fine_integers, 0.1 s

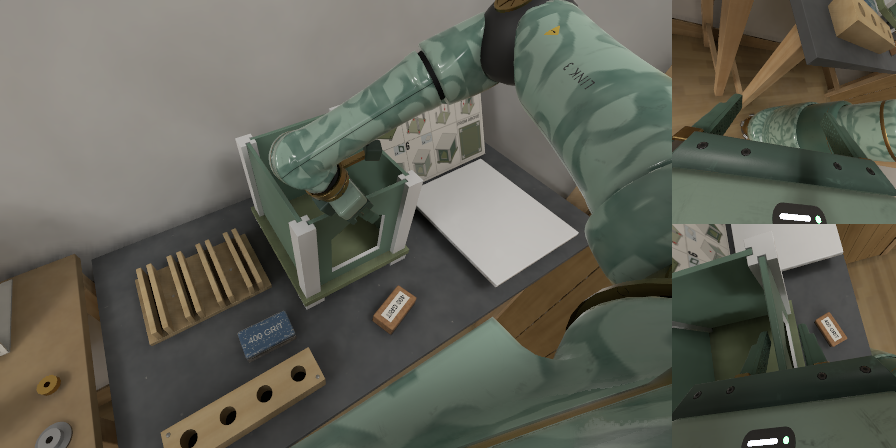R 428 -294 1048, 0 -58 -81, -100 0 0, 40. L 110 351 786, 54 -58 -62, -41 -82 40, 110. Base. Head -30 51. Camera 93 -38 1516, 55 -31 -78, -50 -87 0
42777,-29398,104803,18620,-18691,5973,3991,10956,35085,78591,23934,-3366,9148,11000,0,0,0,-5220,8890

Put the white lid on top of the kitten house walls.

42769,-29373,105019,18617,-18689,5973,3991,10963,35091,78589,23934,-3367,9150,11000,3,-2,1,-5212,8891
